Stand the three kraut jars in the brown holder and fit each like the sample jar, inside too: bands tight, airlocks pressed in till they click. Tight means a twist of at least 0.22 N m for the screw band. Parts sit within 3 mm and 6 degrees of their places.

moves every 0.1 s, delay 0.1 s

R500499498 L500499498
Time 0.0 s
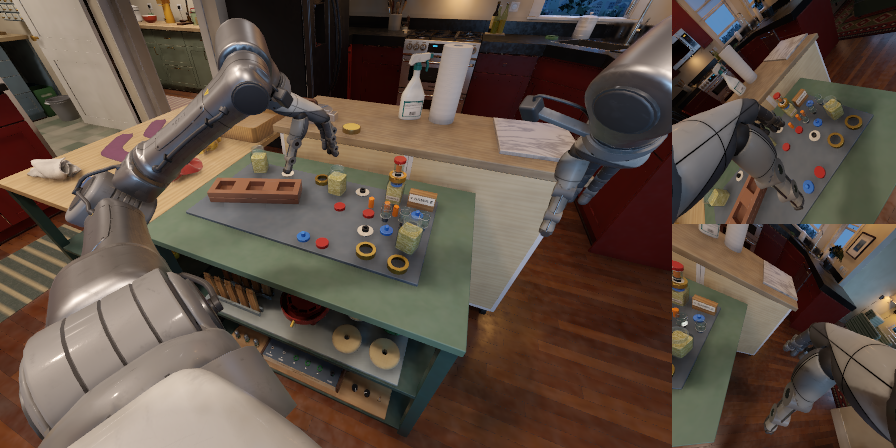C541 R586568337500600500571500570104t509490633i525612635m507613635r489613631e621528250 L487572386500600500429500430104t509510633i525388635m507387635r489387631e402575346 E545540

B500502501
B502507504
B503515508
B505523512
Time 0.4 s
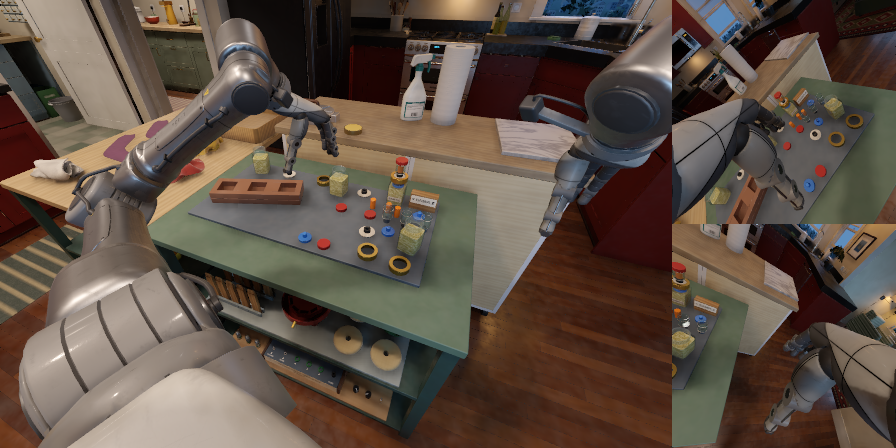C541 R586568337500600500571500570104t509490633i525612635m507613635r489613631e620528251 L487572387500600500429500430104t509510633i525388635m507387635r489387631e401575347 E545540

B506531516
B507538520
B508545523
B509550526
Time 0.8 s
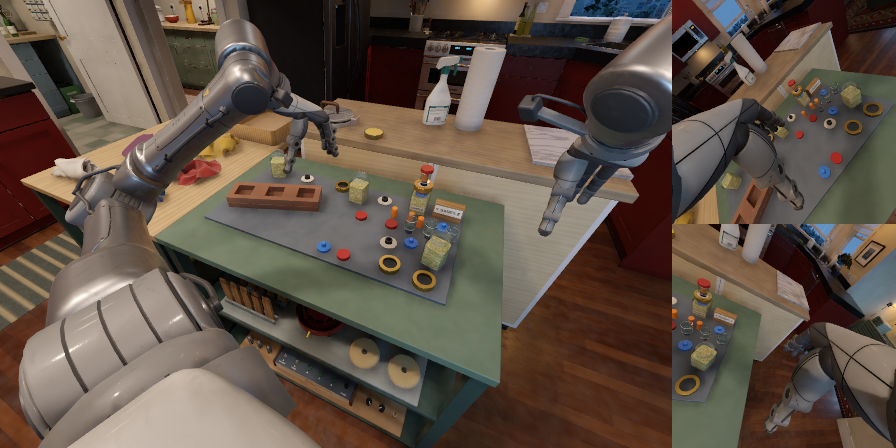C541 R586568337500600500571500570104t509490633i525612635m507613635r489613631e621528250 L487572387500600500429500430104t509510633i525388635m507387635r489387631e402575346 E545540

B510554529
B510558531
B511562532
B511564533
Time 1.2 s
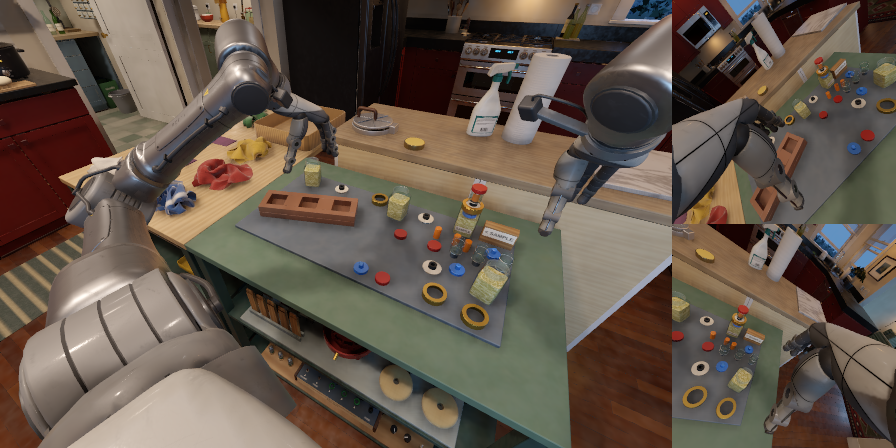C541 R586568337500600500571500570104t509490633i525612635m507613635r489613631e623528246 L487572387500600500429500430104t509510633i525388635m507387635r489387631e405575344 E545540

B511565534
B511566535
B511565534
B511563533
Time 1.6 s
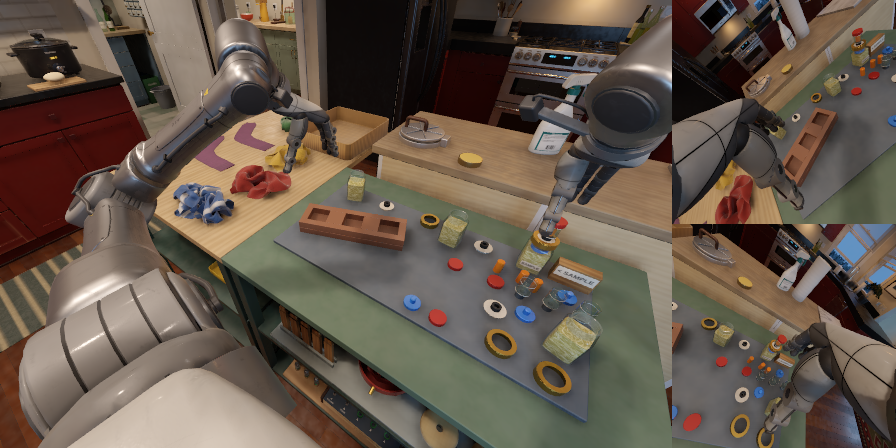C541 R586568337500600500571500570104t509490633i525612635m507613635r489613631e621528250 L487572386500600500429500430104t509510633i525388635m507387635r489387631e402575346 E545540

B511560532
B510557530
B509552527
B509547524
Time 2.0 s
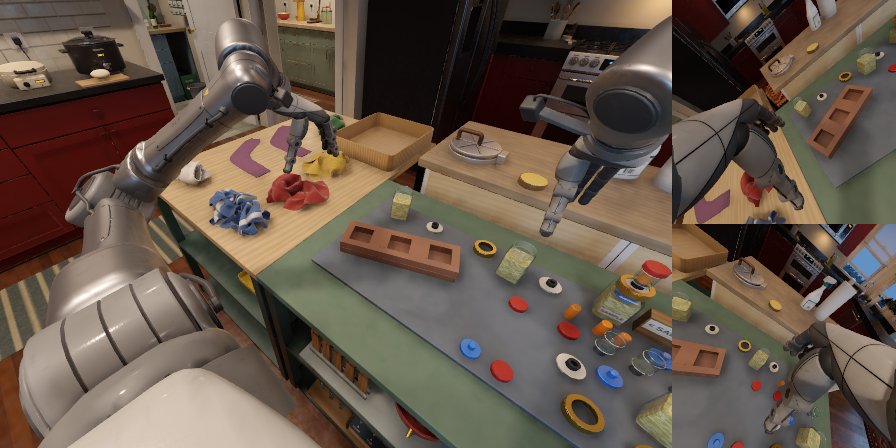C541 R586568336500600499571500570104t509490633i525612635m507613635r489613631e622528249 L487573386500600500429500430104t509510633i525388635m507387635r489387631e402575345 E545540

B508540521
L501498498 B506533518
B505526514
B504519510
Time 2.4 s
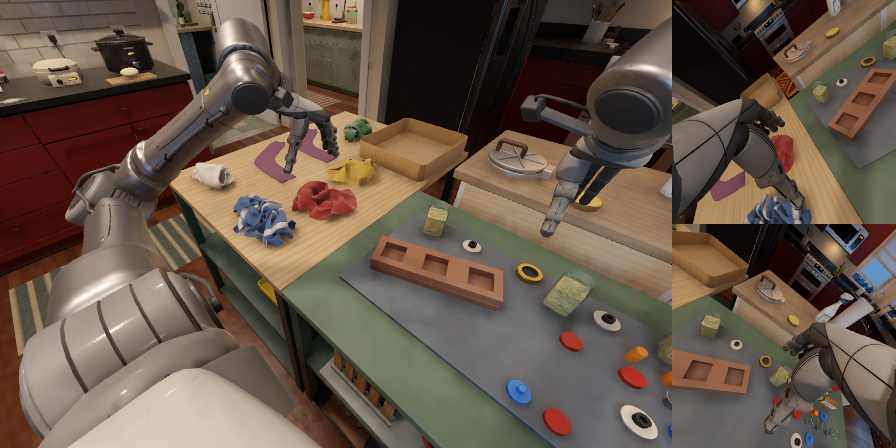C541 R587568336500600500571500570104t509490633i525612635m507613635r489613631e623528247 L487572386500600500429500430104t509510633i525388635m507387635r489387631e404574344 E545540

B502511506
hold
hold
hold
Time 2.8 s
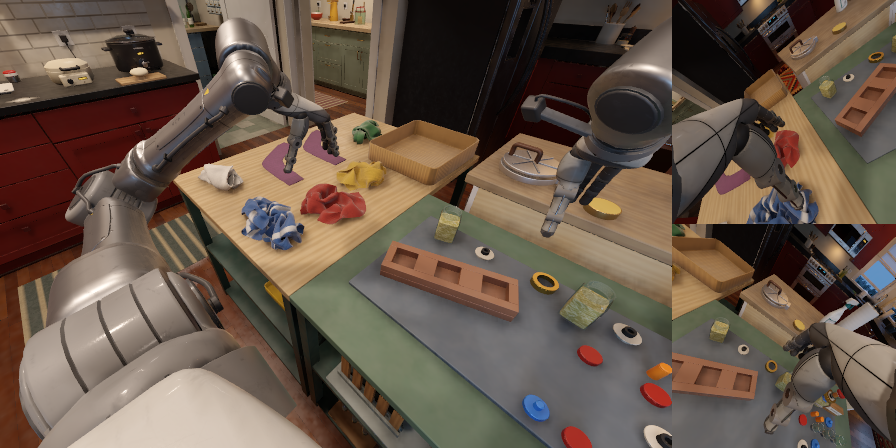C541 R587568336500600500571500570104t509490633i525612635m507613635r489613631e622528249 L487572386500600500429500430104t509510633i525388635m507387635r489387631e402574346 E545540

hold
hold
hold
hold
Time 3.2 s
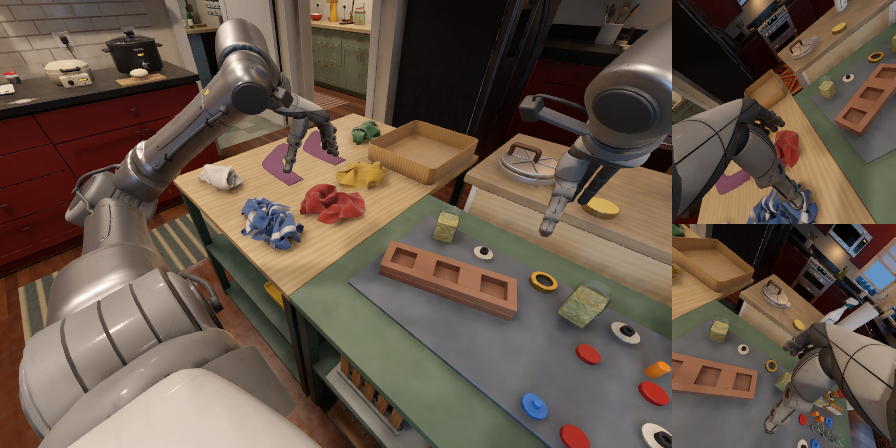C541 R586568337500600500571500570104t509490633i525612635m507613635r489613631e621528250 L487572386500600500429500430104t509510633i525388635m507387635r489387631e402575346 E545540

hold
hold
E487502
E460505
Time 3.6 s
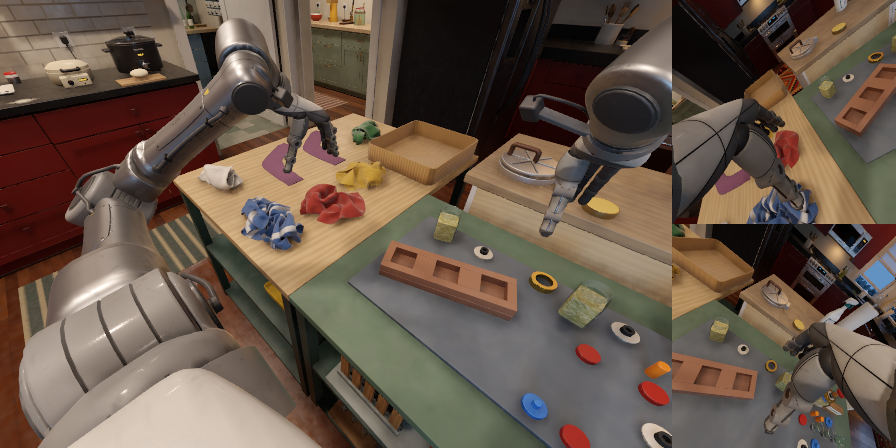C541 R586568337500600500571500571104t509490633i525612635m507613635r489613631e621528251 L486572386500600500429500429104t509510633i525388635m507387635r489387631e401575345 E545541

E425509
E394512
E375514
E374515
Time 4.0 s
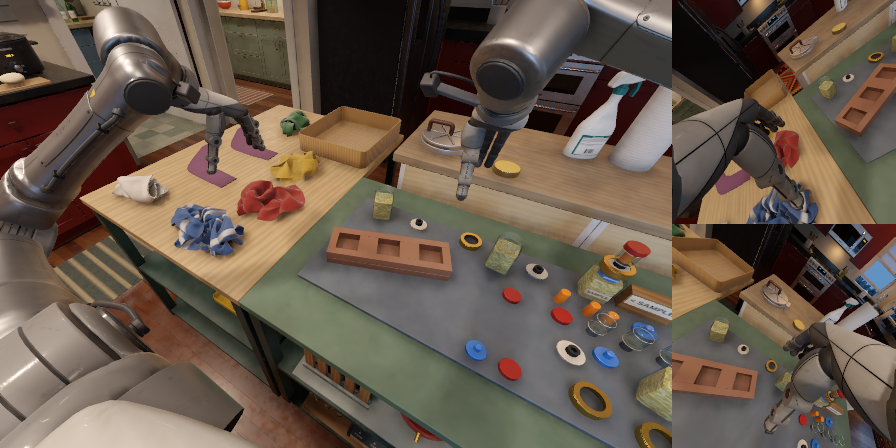C543 R540567361500600500540500592104t509490633i525612635m507613635r489613631e605527294 L429571371500600500460500408104t509510633i525388635m507387635r489387631e365574301 E524543

E390513
E422509
hold
hold
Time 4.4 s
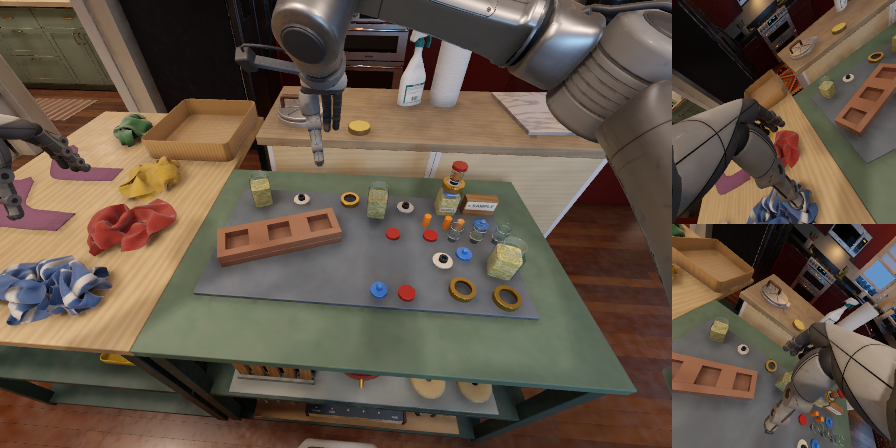C546 R486566367500600500502500600104t509490633i525612635m507613635r489613631e572526329 L380570334500600500498500400104t509510633i525388635m507387635r489387631e347573245 E501546

hold
hold
hold
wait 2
L505502505500499500500t500497501i500503501m500503500r500504500
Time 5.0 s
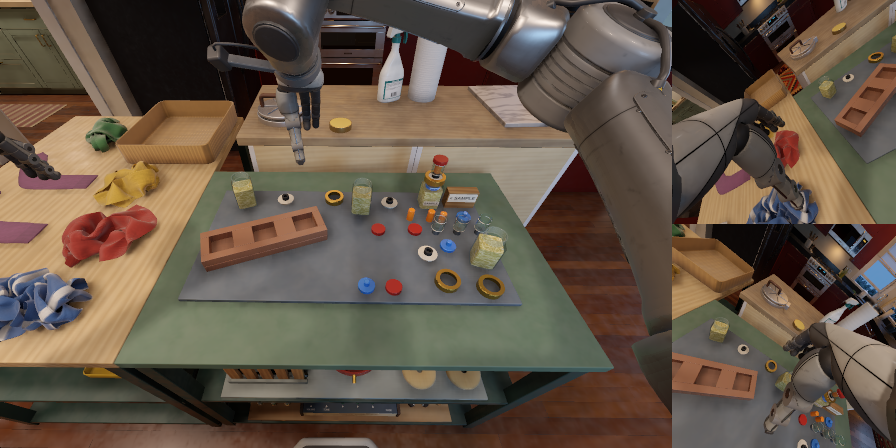C546 R483566367500600500500500600104t509490633i525612635m507613635r489613631e570526331 L378570331500600500500500400104t509510633i525388635m507387635r489387631e347573242 E500546

L509506512500498500500t501493501i500507501m500507500r500507500
L516511522500497500500t502490500i500510500m500510500r500505500
L521515530500496500500t501496500i500503500m500505500r500505500
L526518537501496500500t500498499i500502499m500504500r500505500e504494532
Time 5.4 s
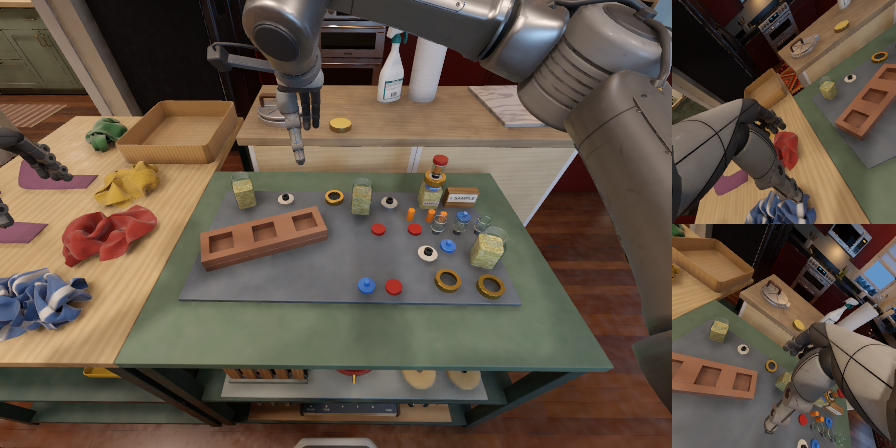C546 R483566367500600500500500600104t509490633i525612635m507613635r489613631e570526331 L382574338500600499503499400088t510501634i525397636m506396635r489393631e347569248 E500546

L528520540501495500500t500498500i500501500e508502540
L528520541502495500500t500491501i500506500m500503500e512511543
L528520540502495500500t500499500i500501500m500501500
L529521540501495500500
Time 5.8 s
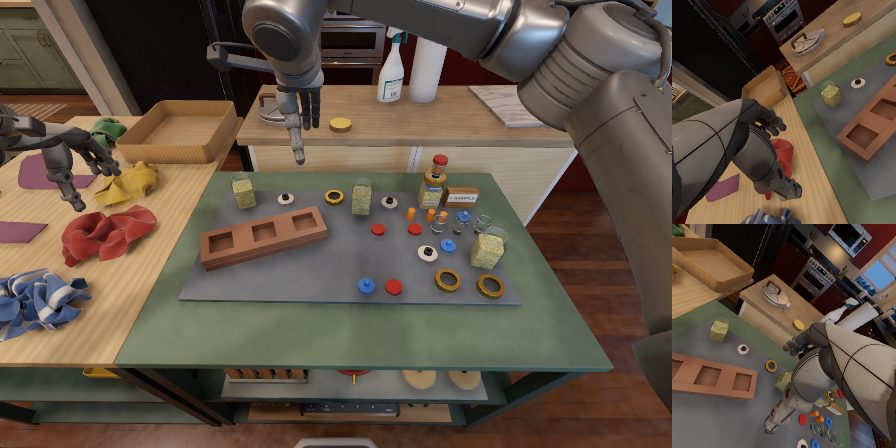C546 R483566367500600500500500600104t509490633i525612635m507613635r489613631e569526331 L393583355500600499510499401081t511497634i525400636m506399635r489397631e352571265 E500546

L529521541501495500500m500499500
L529520541502495500500
L529520540502495500500t500501500
L529520541501495500500
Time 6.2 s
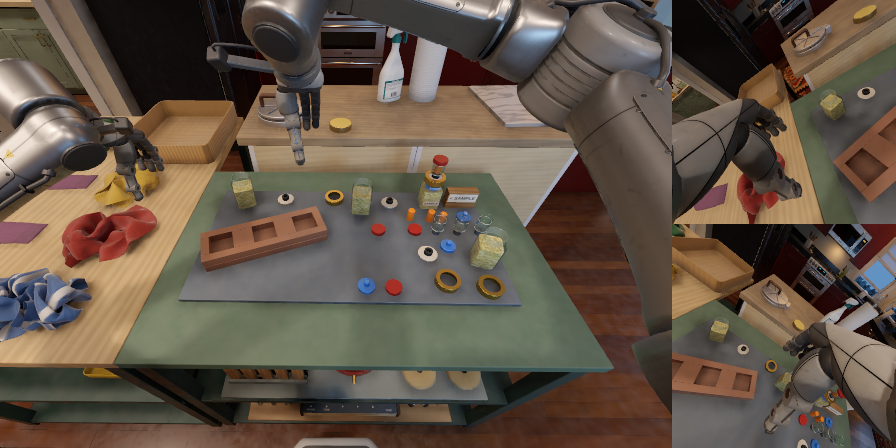C546 R483566367500600500500500600104t509490633i525612635m507613635r489613631e569526330 L404592372500600499518499402085t510499634i525399636m506398635r489398631e362578284 E500546

L529521541501495500500
L529521541501495500500
L529521541502495500500
L529520540502495501500
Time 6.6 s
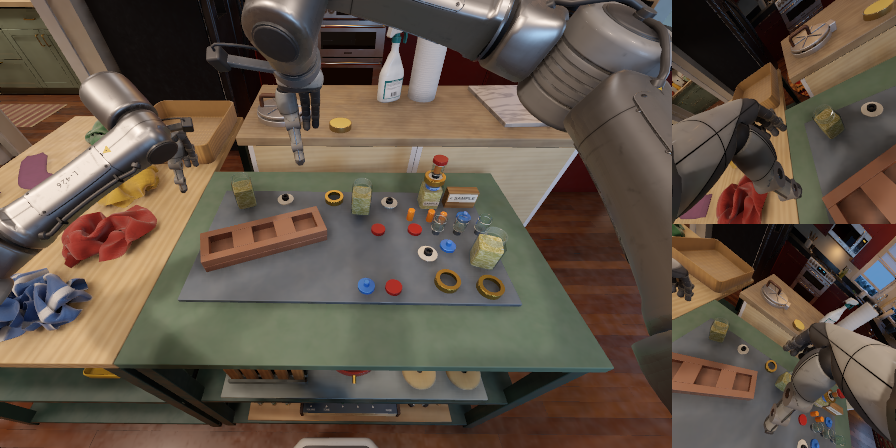C546 R483566366500600500500500600104t509490633i525612635m507613635r489613631e569526330 L415601390501600499525498403085t510500634i525399636m506398635r489398631e376584299 E500546

L529520540501495501500
L527519538501495500500
L524518535502495500500
L519513526502496500500
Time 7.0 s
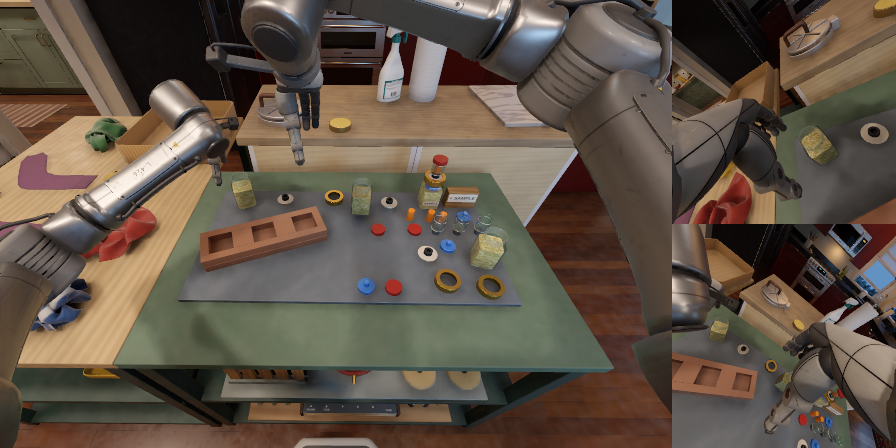C546 R483566366500600500500500600104t509490633i525612635m507613635r489613631e569526330 L426610406500600499532498405085t510500634i525399636m506398635r489398631e392586311 E500546

L513508517
L507503507
L503501501
hold
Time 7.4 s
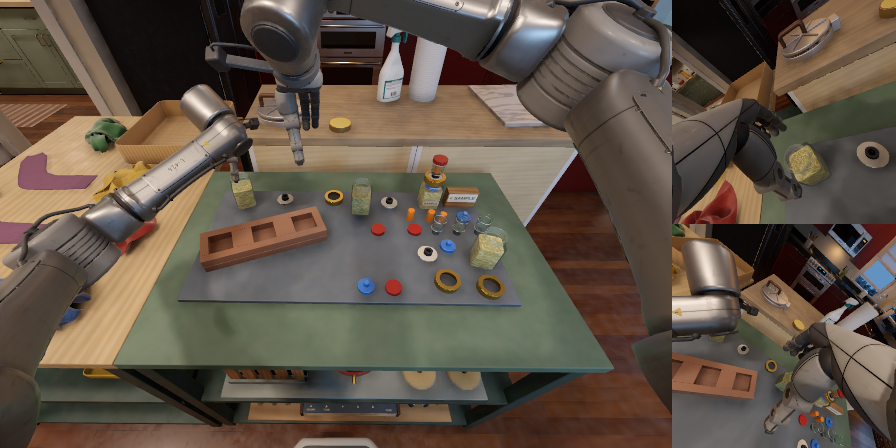C546 R483566366500600500500500600104t509490633i525612635m507613635r489613631e569526330 L430613413500600499534499406085t510500634i525399636m506398635r489398631e396587314 E500546

hold
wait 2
L501498499
L502497498
hold
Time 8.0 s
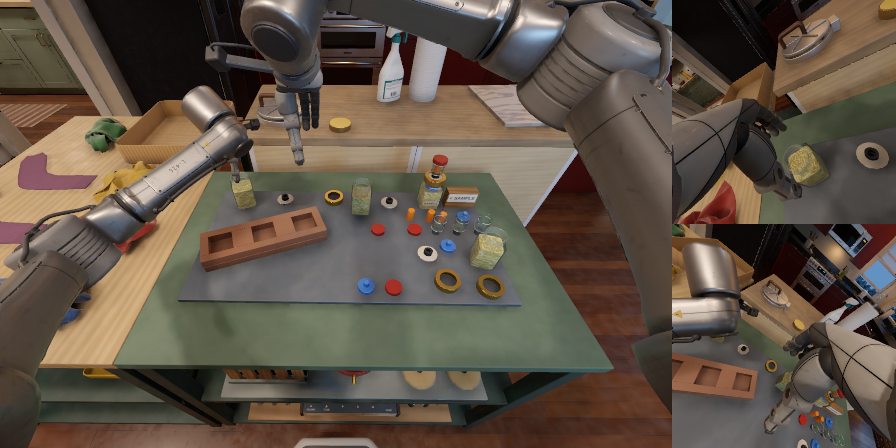C546 R483566366500600500500500600104t509490633i525612635m507613635r489613631e569526330 L431613413500600500534500406085t510500634i525399636m506398635r489398631e397587314 E500546

hold
hold
L501505499500499501500
L501511499
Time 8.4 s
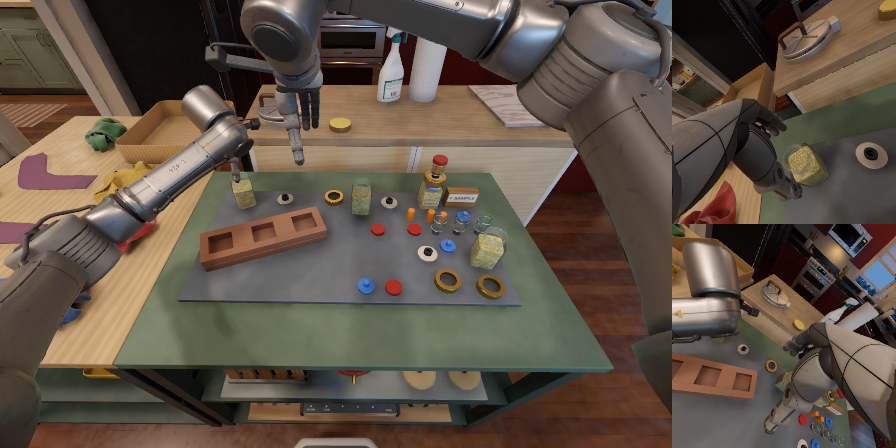C546 R483566366500600500500500600104t509490633i525612635m507613635r489613631e569526330 L431614413500600500535500406085t510500634i525399636m506398635r489398631e397587314 E500546

L502519499
L502524499t500498500i500501500m500502500r500502500
L501527499t501495500i500505500m500505500r500505500e503510497
L501526499t501492500i500508500m500508500r500509500
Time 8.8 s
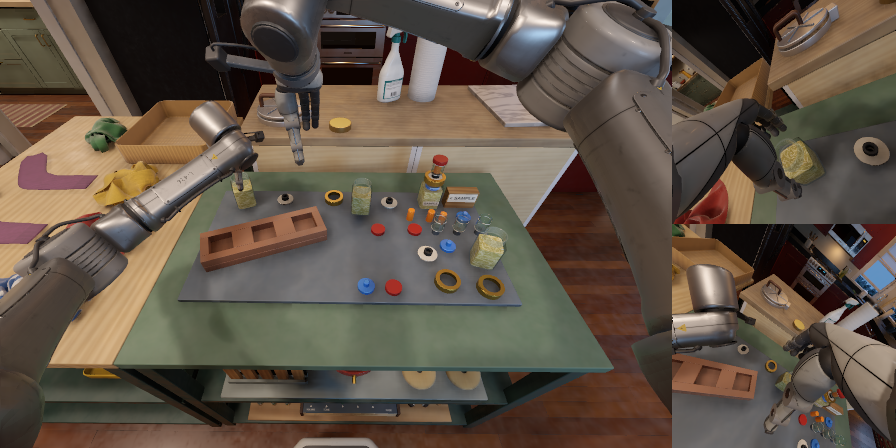C546 R483566366500600500500500600104t509490633i525612635m507613635r489613631e569526330 L431623413499600500535500406082t511498634i525400635m506400635r489400631e398591312 E500546

L501522499t501495500i500505500m500505500r500505500
L501515499t501495500i500505500m500505500r500505500
L501508499t501493500i500506500m500507500r500506500
Lt501491500i500509500m500510500r500509500
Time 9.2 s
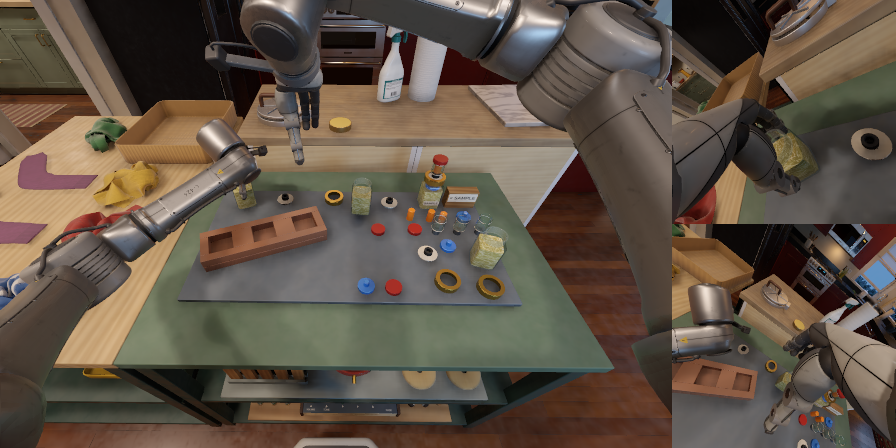C546 R483566366500600500500500600104t509490633i525612635m507613635r489613631e569525330 L431631413500600500535500406066t512490634i525408635m506408635r489408631e398594311 E500546

Lt502490500i500510500m500511500r500511500
Lt500497500i500501500m500501500r500505500
Lt500491499i500503499m500501499r500501500
L501499498t501482498i499507499m500503499r500502500
Lt501479497i499511499m500505499
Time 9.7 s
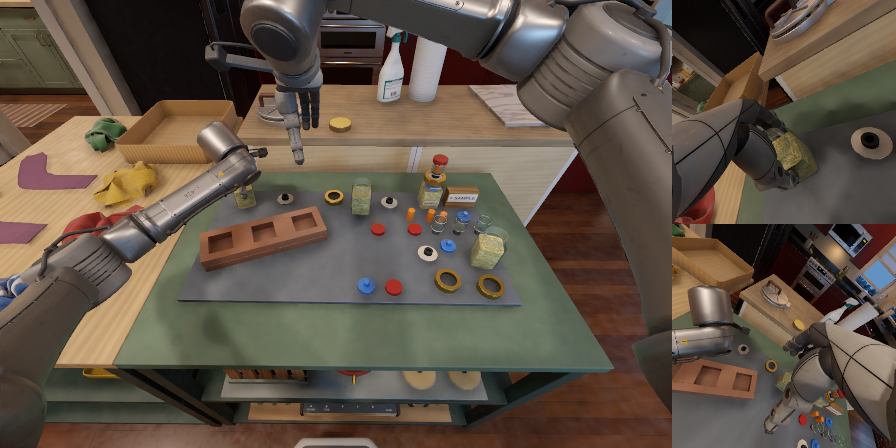C546 R483566366500600500500500600104t509490633i525612635m507613635r489613631e569525330 L431631413500600500535500406055t513485634i525414635m506413635r489414631e398594311 E500546

Lt501480497
L501498499t501478496i499513498m500509498r500504499
L501493499t501478496
L501486499t501478496
L500476499t501478496m500507499
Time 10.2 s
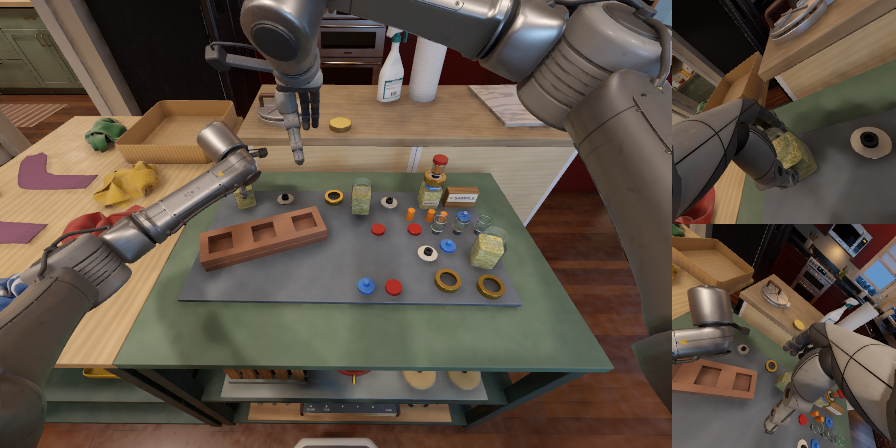C546 R483566366500600500500500600104t509490633i525612635m507613635r489613631e569525330 L431630413500600500535500406053t513484634i524415635m506414635r489414631e398594311 E500546

L501470499t501478496
L501471499t501478496
L501478499t501478496
Lt501478496
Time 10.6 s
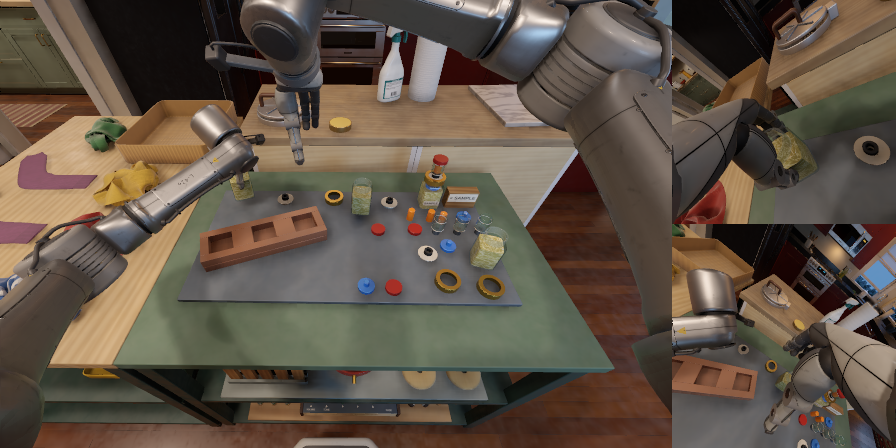C546 R483566366500600500500500600104t509490633i525612635m507613635r489613631e569525330 L431621413500600500535500406053t513484634i524415635m506414635r489414631e398590313 E500546

L501495499t501478496
L501497499t501478496
Lt501478496
Lt501478496i500512499
Lt501478496
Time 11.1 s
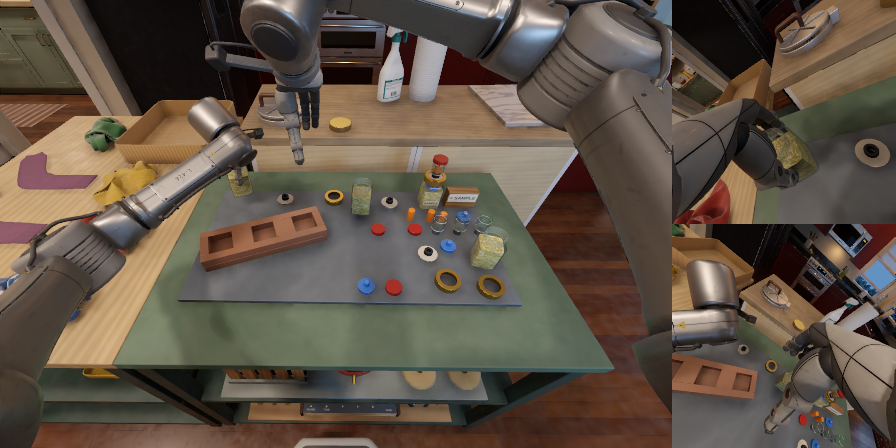C546 R483566366500600500500500600104t509490633i525612635m507613635r489613631e569525330 L431619413500600500535500406053t513484634i524415635m506414635r489414631e397589313 E500546

L501497495t501478496
L500496488t501478496
L499495476t501478496e486503490
L498493464t501478496
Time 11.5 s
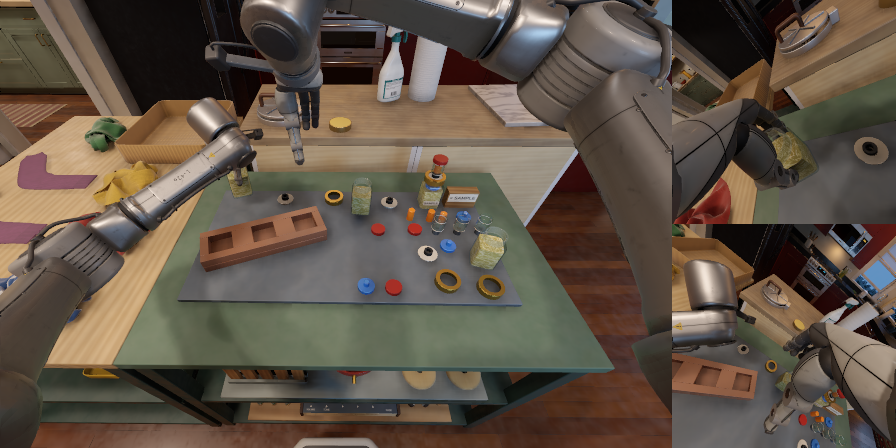C546 R483566366500600500500500600104t509490633i525612635m507613635r489613631e569525330 L431618410500600500535500406053t513484634i525415636m507414635r489414631e394590310 E500546

L497492455499501500500t500478496
L496492449t500478496
L496494446t500478496
L496496446498500499500t500478496e476507473
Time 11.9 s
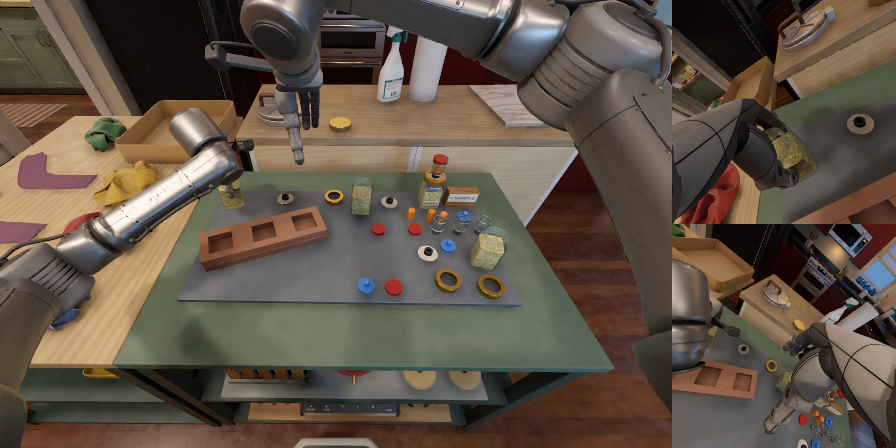C546 R483566366500600500500500600104t509490633i525612635m507613635r489613631e569525330 L429616391500600501534501406053t513484634i525415636m507414635r489414631e383595300 E500546

L496498447t500478496e478505474
L496499451t500478496e481506475
L498501459498501500500t500478496e486506479
L499501470t500478496e491503485
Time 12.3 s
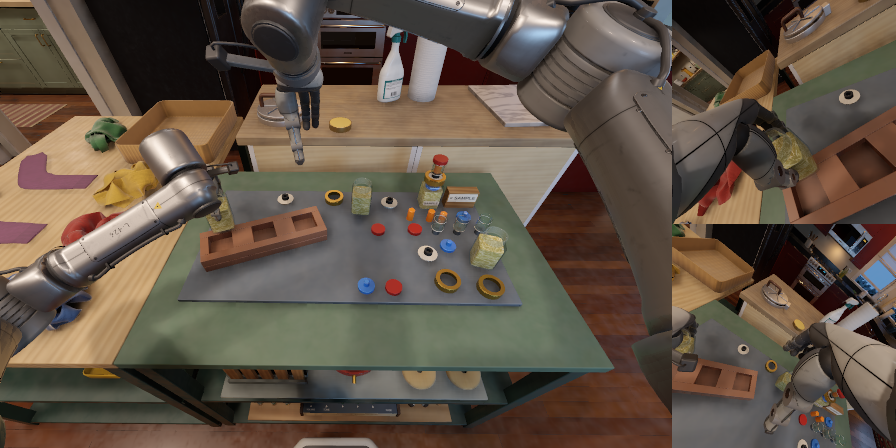C546 R483566366500600500500500600104t509490633i525612635m507613635r489613631e569526330 L427616371501600500534500406053t513484634i525415636m507414635r489414631e375597288 E500546

L500500482t500478496
L501500492t500478496
Lt500478496r500503500
L501498499t500478496
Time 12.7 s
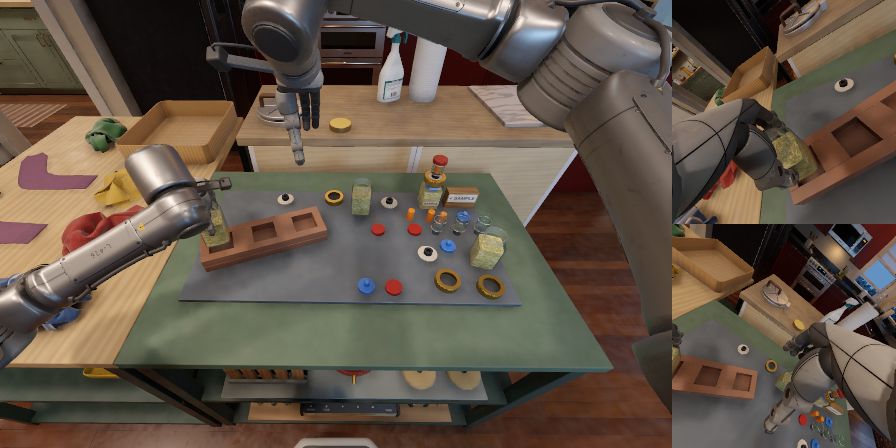C546 R483566367500600500500500600104t509490633i525612635m507613635r489613631e569526330 L427617365501600499534499406053t513484634i525415636m507414635r489414631e373598286 E500546

Lt500478496
L501499499t500478496
L501504499500500499500t500478496
L501508499t500478496
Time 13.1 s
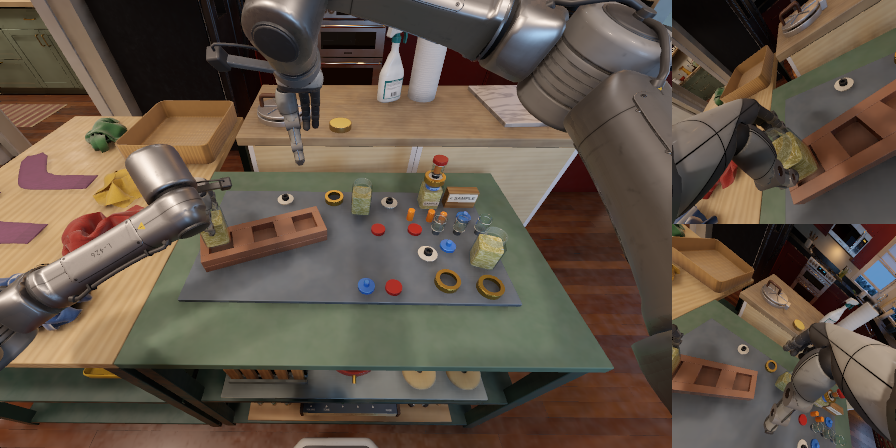C546 R483566366500600500500500600104t509490633i525612635m507613635r489613631e569526330 L427618365501600498534498406053t513484634i525415636m507414635r489414631e373599285 E500546

L501510499t500478496
L501510498t500478496
L501509498t500478496
L501508499t500478496
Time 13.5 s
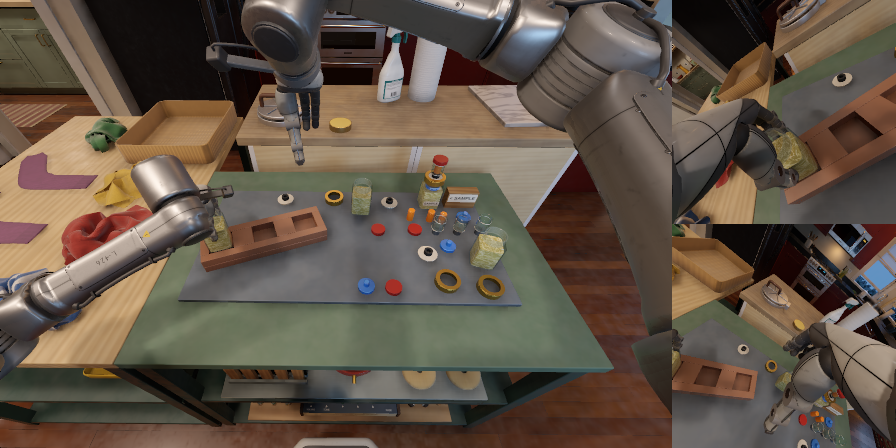C546 R483566366500600500500500600104t509490633i525612635m507613635r489613631e569526330 L427622365502600498534498406053t513484634i525415636m507414635r489414631e373601284 E500546

L501508499t500478496
L501506499t500478496
Lt500478496
Lt500478496
